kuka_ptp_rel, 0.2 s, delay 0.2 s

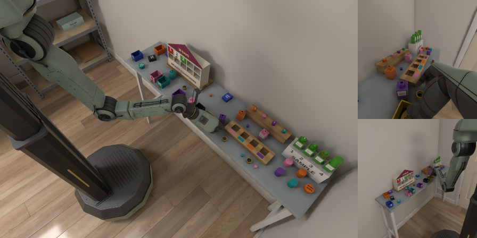R joints 39 13 89 -9 -55 58, 591 -404 44, 53 5 -85, 10 -100 0, 39, tips 19 16 149, 20 95 150, 8 53 89, -13 48 80. Torso joints 689. Base. Camera 72 -767 1008, 34 44 -83, 77 -63 -2

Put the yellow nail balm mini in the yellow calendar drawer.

PTP_REL {A1 -0.04, A2 -0.04, A3 1.21, A4 0.08, A5 -1.15, A6 -0.17}
GRIP(38.3)
